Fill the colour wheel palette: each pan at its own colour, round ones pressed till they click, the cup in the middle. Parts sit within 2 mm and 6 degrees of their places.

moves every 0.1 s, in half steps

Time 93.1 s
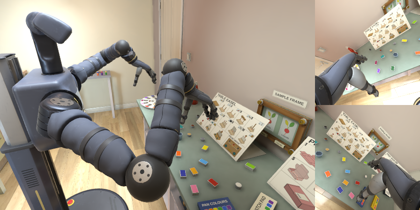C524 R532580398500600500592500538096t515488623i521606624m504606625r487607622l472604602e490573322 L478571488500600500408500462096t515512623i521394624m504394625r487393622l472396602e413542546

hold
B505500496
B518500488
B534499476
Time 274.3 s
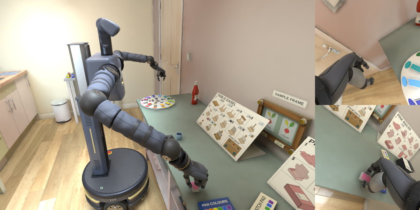C524 R531644379500600500599500511010t515530624i516565625m506544570r490540562l479539556e440560393 L505616662500600500409500458019t516477625i515430626m507457574r490460566l479461560e404557669

R492458552500480500500m500500497r500500497l500500498
R489464579500478500500e472486497
R485474598500476500500m500500497r500501497l500500498e476490496
R484484608500476500500e482492498
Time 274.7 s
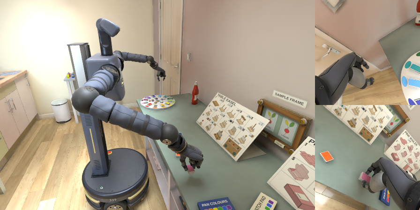C524 R529636397500600499596500529010t515530624i516565625m506544566r490540558l479540553e434557393 L505615662500600500409500458019t516477625i515430626m507457574r490460566l479461560e404558669

R482492608502476501500m500500497l500501498
R480500607502476501500
R480500607502476501500m500501498r499501499l500501499
R480498607500476500500
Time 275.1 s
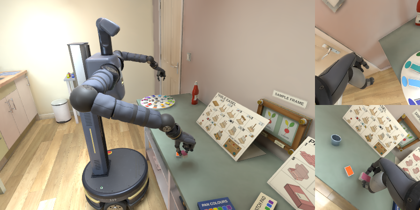C524 R525635420500600500589500546010t515530624i516565625m506545563r490541557l478541551e433556393 L505616662500600500409500458019t516477625i515430626m507457574r490460566l479461560e404557669

R480500607500476500500
R478500606502476501500r500502499l500501499
R478500606502476501500
R476500606500476500500
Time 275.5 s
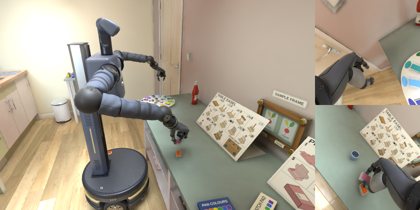C524 R520635443500600500579500561010t515530624i516565625m506545563r490543556l478542551e436557393 L505616662500600500409500458019t516477625i515430626m507457574r490460566l479461560e404557669

R474500605500476500500
R474500605502476501500
R474500605502476501500
R474500605500476500500
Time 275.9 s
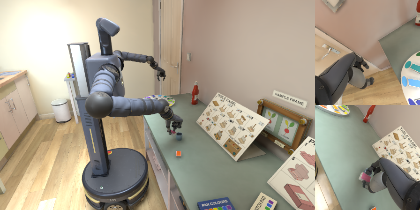C524 R516635463500600500569500573010t515530624i516565625m506545563r490543556l478542550e444563394 L505616662500600500409500458019t516477625i515430626m507457574r490460566l479461560e404557669

R473500605500476500500
R471500604502476501500
R471500604502476501500e567536526
R469500603500476500500e573540534
